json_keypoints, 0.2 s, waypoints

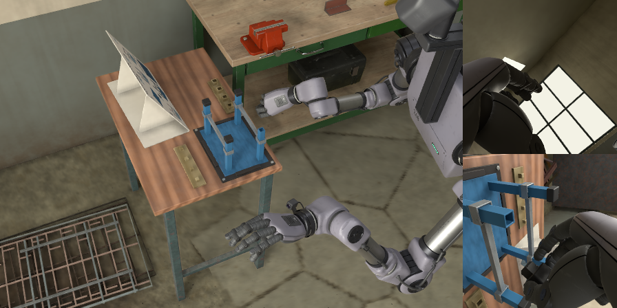R 390 -462 236, 17 -77 -62, 91 36 -19, 24, tips 18 36 122, 24 81 123, 5 69 127, -11 40 60, -27 37 54. L 627 257 530, 83 35 -43, -44 -4 -90, 96, tips 15 12 123, 26 -105 124, 5 -106 125, -16 -106 122, -40 -102 103. Base. Camera 771 846 1569, -12 -63 -76, -98 18 1
{"right": {"points": [369.8, -370.1, 310.2, 370.5, -469.9, 240.0, 410.5, -454.2, 231.7], "thumb": [18.3, 36.2, 122.4], "index": [23.6, 80.7, 123.4], "middle": [5.0, 69.1, 126.6], "ring": [-11.4, 40.3, 60.4], "little": [-27.1, 37.4, 54.2]}, "left": {"points": [526.5, 214.7, 581.6, 600.8, 254.6, 478.4, 652.3, 258.8, 582.3], "thumb": [15.0, 12.0, 123.1], "index": [25.9, -105.4, 124.4], "middle": [5.0, -106.2, 125.3], "ring": [-16.1, -106.3, 121.7], "little": [-39.7, -102.0, 103.2]}, "base": [0.0, 0.0, 0.000]}

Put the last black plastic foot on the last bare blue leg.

{"right": {"points": [371.0, -361.1, 307.5, 379.9, -461.1, 240.3, 406.0, -450.9, 234.6], "thumb": [16.7, 57.6, 112.9], "index": [23.9, 80.9, 123.4], "middle": [5.0, 46.7, 117.1], "ring": [-11.4, 40.3, 60.3]}, "left": {"points": [526.6, 215.1, 581.9, 600.9, 255.0, 478.7, 652.4, 259.1, 582.5]}, "base": [-0.1, 0.1, 0.000]}
